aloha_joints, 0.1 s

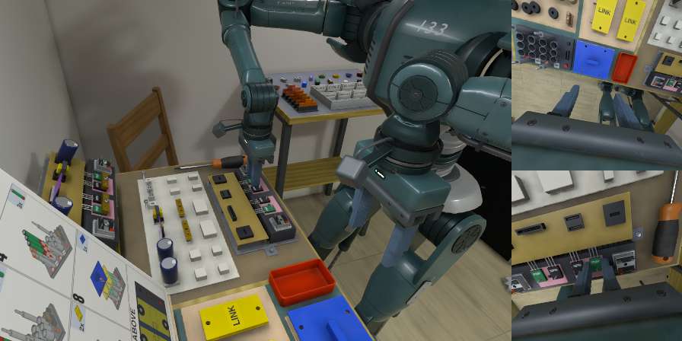R joints 91 34 -117 119 -102 67 -93, 348 -114 48, 0 0 -100, 1 -100 0, 19. L joints 95 73 -87 132 -83 95 -121, 329 274 216, 0 0 -100, 0 -100 0, 62. Torso joints 427. Base. Camera 609 520 534, -32 -76 -56, -94 35 6
[1.666, 1.275, -1.511, 2.298, -1.448, 1.666, -2.107, 0.57, 1.595, 0.590, -2.044, 2.078, -1.787, 1.162, -1.619, 0.18, 0.427, 0.000, 0.000, 0.000]

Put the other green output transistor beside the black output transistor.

[1.666, 1.275, -1.511, 2.298, -1.448, 1.666, -2.107, 0.57, 1.593, 0.589, -2.045, 2.077, -1.789, 1.161, -1.619, 0.31, 0.427, 0.000, 0.000, 0.000]
